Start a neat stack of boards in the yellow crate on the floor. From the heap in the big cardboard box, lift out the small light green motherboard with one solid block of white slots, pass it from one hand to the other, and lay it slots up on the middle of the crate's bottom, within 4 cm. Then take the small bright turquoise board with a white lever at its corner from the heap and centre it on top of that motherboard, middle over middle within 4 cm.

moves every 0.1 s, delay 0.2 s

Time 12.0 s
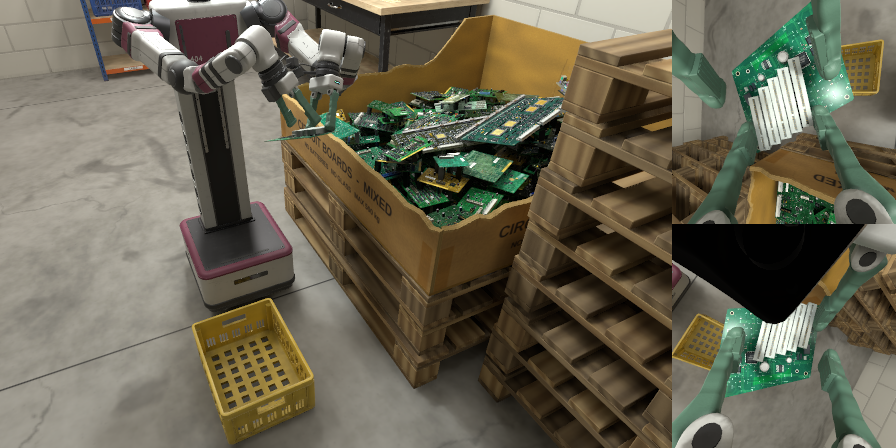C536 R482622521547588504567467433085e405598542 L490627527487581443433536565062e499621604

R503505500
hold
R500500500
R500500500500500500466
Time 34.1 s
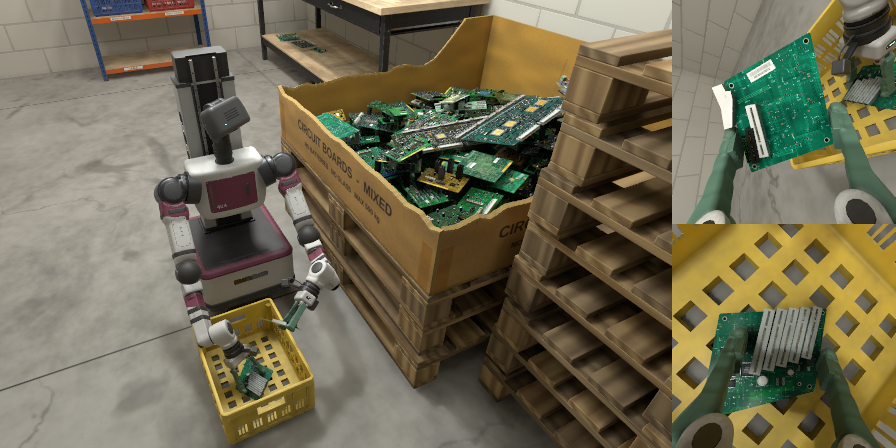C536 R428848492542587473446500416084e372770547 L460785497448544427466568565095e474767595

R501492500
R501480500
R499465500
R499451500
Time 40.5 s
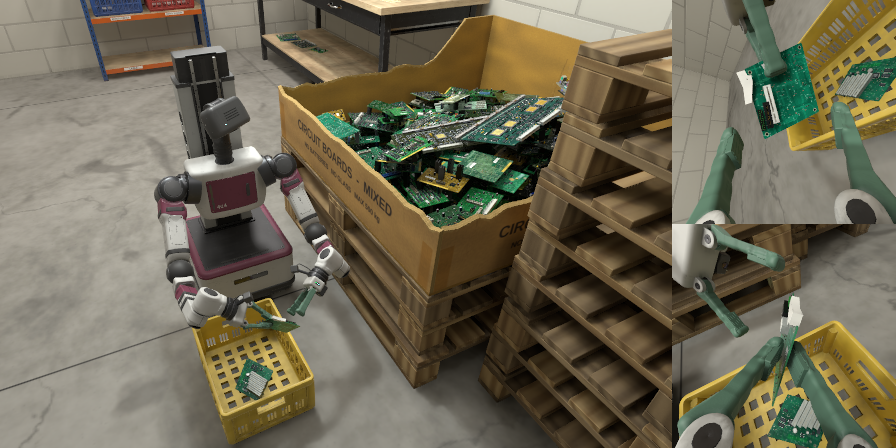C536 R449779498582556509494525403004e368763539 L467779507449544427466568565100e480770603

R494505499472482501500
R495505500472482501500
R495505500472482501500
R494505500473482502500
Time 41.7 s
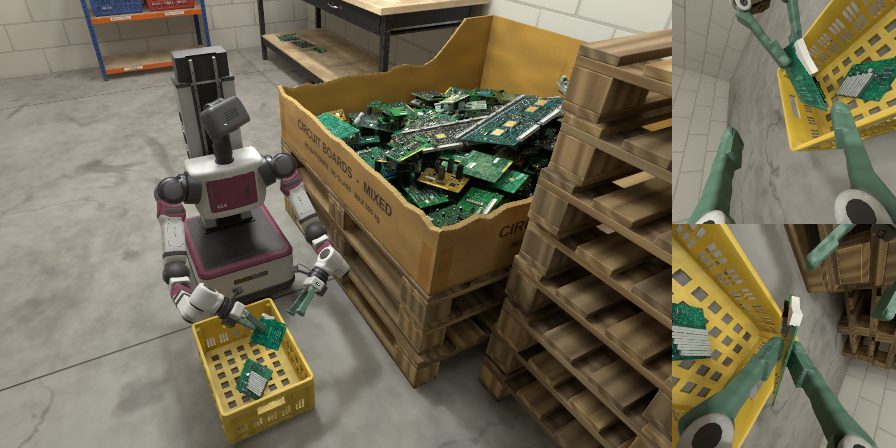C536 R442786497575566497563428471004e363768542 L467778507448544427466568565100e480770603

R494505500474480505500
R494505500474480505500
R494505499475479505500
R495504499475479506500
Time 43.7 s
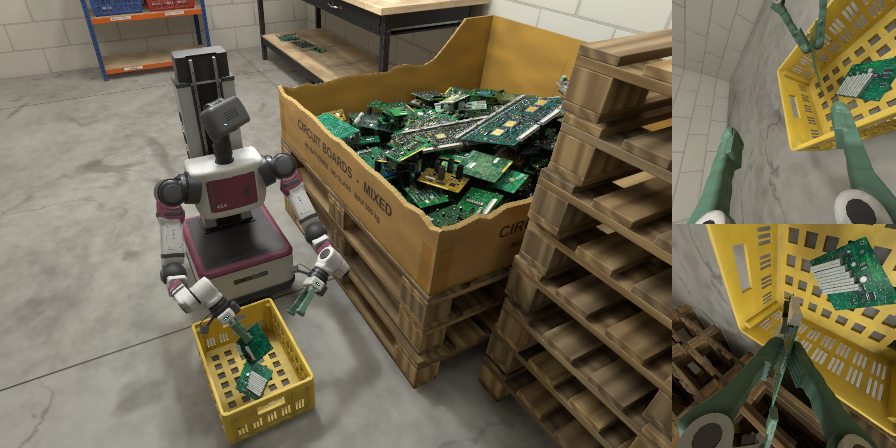C536 R430798496559576471467555577004e357777552 L467778507448544427466568565100e480770603

R495521499483482509500
R497536500487487507500
R499544500492493504500
R499545500
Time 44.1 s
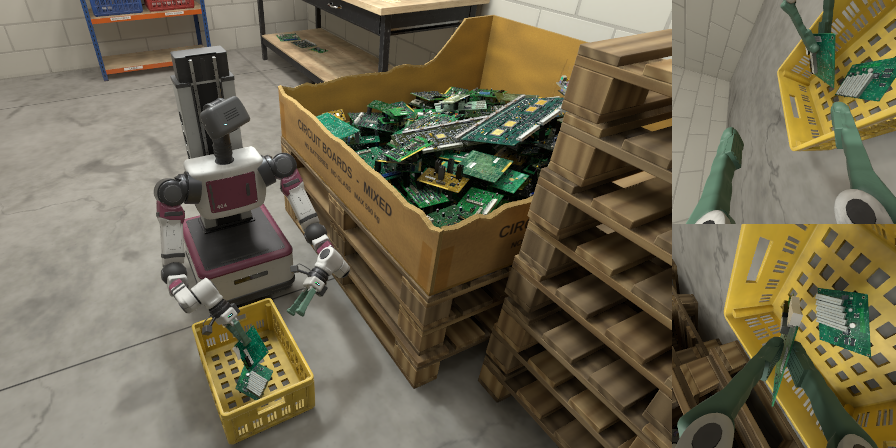C536 R427805496556575466440565546004e356780557 L467778507448544427466568565100e480770603

R499540501
R500530501500500500500
R500517501
R500506500
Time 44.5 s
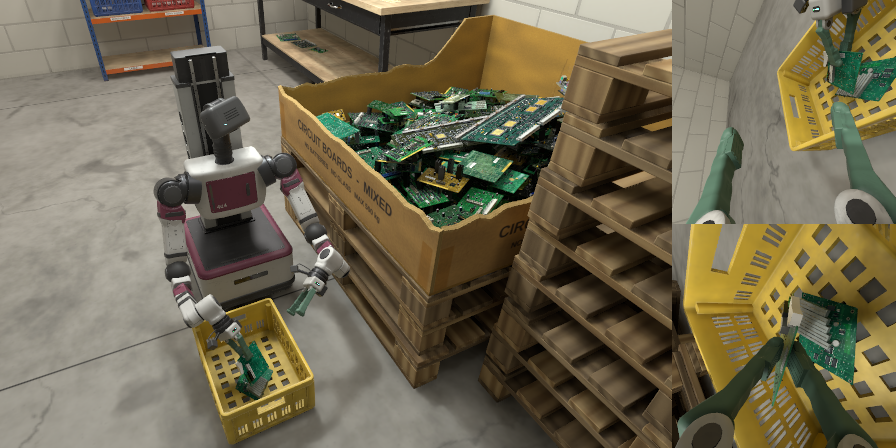C536 R427824496556575465436566540004e357782561 L467779507449544427466568565100e480770603

hold
hold
hold
hold
R500502500
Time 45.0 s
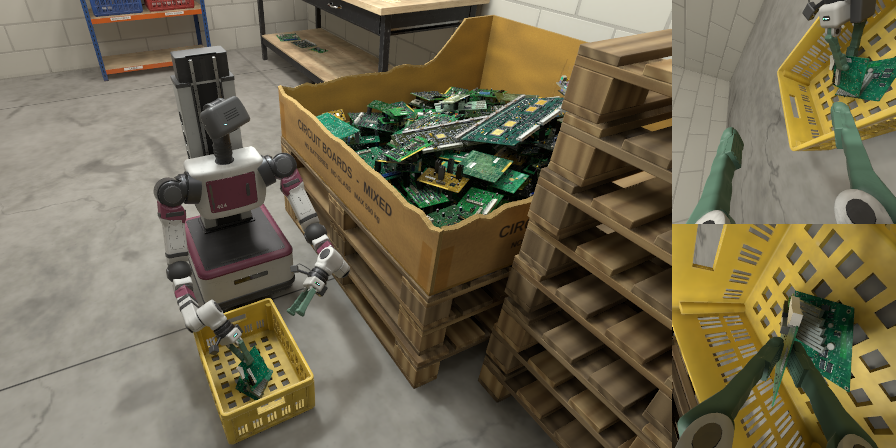C536 R427827496556575465436566540004e358782561 L467778507448544427466568565100e480770603

R500506500
R500509500
R499510500
R499509499
R500507500500500500540
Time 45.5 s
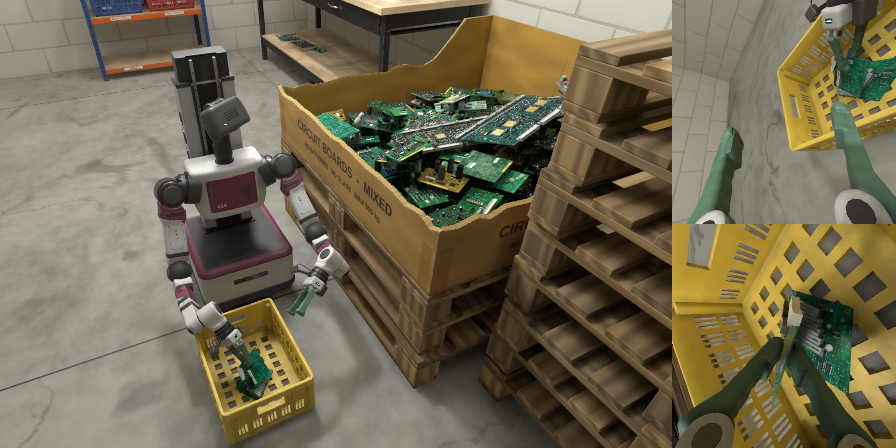C536 R427830496556575465436566540004e358782561 L467778507448544427466568565100e480770603

R501503500499500500540
R500501500500500500540
R500500500500500500540
R500500500500500500540
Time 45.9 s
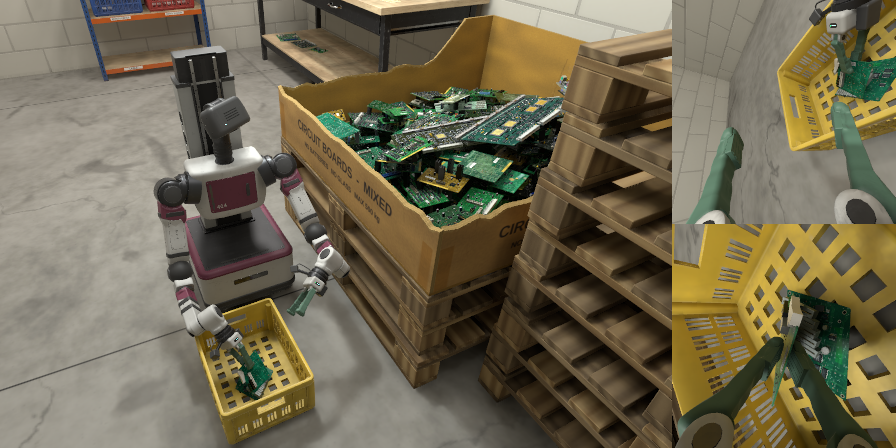C536 R427832496556575465437566540006e359782561 L467778507448544427466568565100e480770603

R500500500500500500539
hold
hold
hold
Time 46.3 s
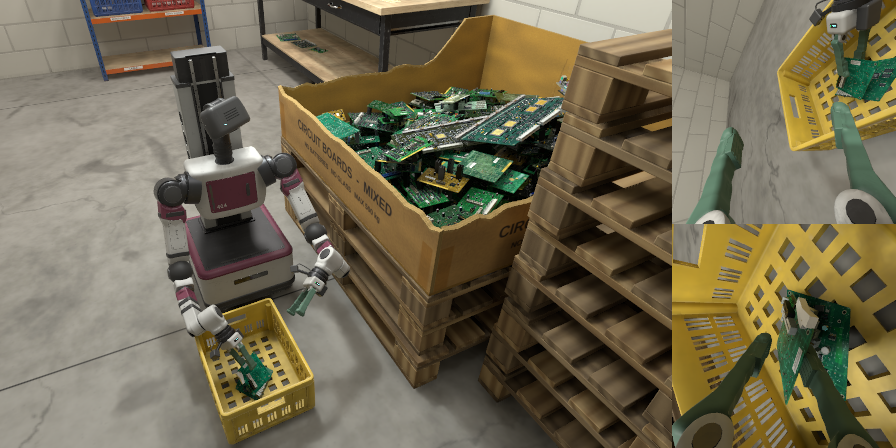C536 R427833496556575465437566540039e359782561 L467778507448544427466568565100e480770603

hold
hold
R499502500
R499504500
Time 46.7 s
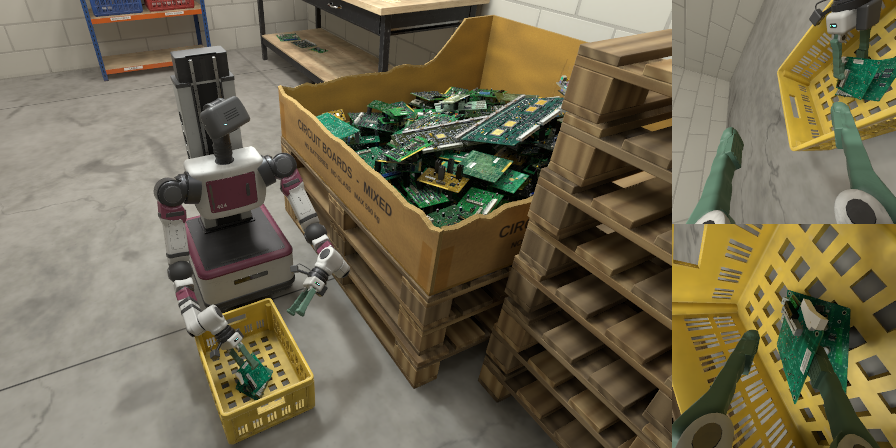C536 R427833496556575465437566540056e359782561 L467778507448544427466568565100e480770603

R498508501500500501500
R498511502501500503500
R498512502502500504500
R497512502503500505500
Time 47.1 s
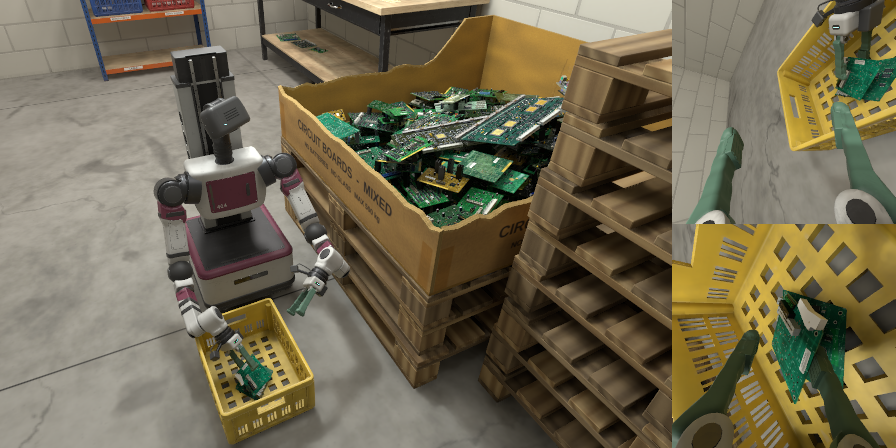C536 R426836496555576466435564540056e359782561 L467778507448544427466568565100e480770603

R497512502504500506500
R497512502505500507500
R495509503504500507500
R493506505503500505500
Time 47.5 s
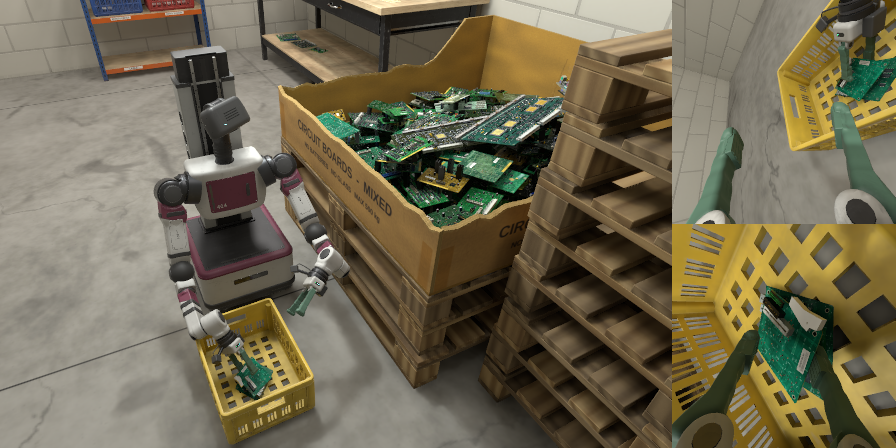C536 R425841497547583470430556544056e362780558 L467778507448544427466568565100e480770603

R493503504502500503500
R495501503502500502500
R497500502
hold
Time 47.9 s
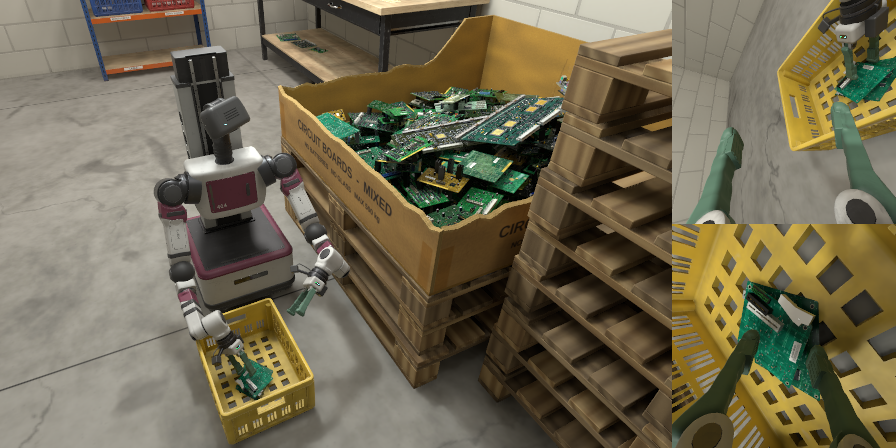C536 R422843499543586473427550546056e362780558 L467778507448544427466568565100e480770603

hold
hold
R499498501
R496495503
R492486506
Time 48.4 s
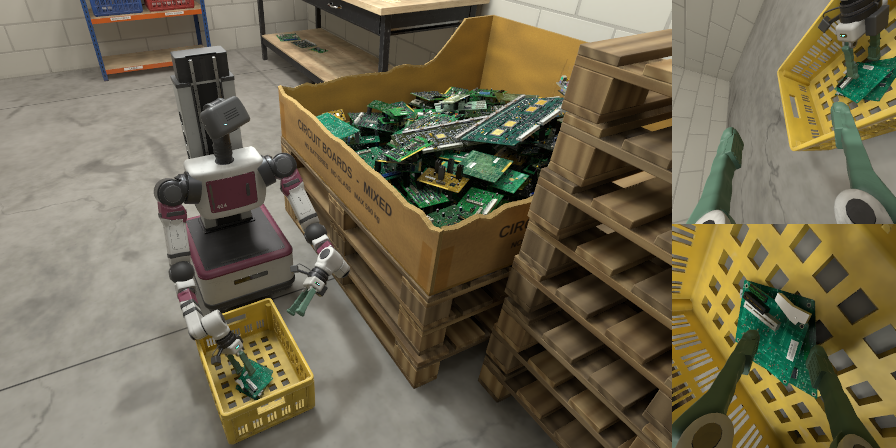C536 R422843499543587474427550546056e361780559 L467778507448544427466568565100e480770603

R489474507
R490461506500501501500
R495450503
R498444501500500500500
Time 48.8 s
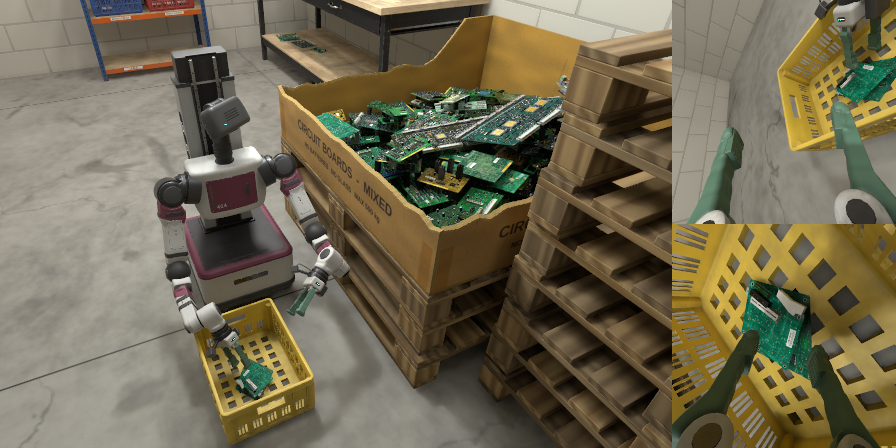C536 R418832502542587473427550546056e355783562 L467779507448544427466568565100e480770603

R500442500
R501442500
R501444500
R500456499
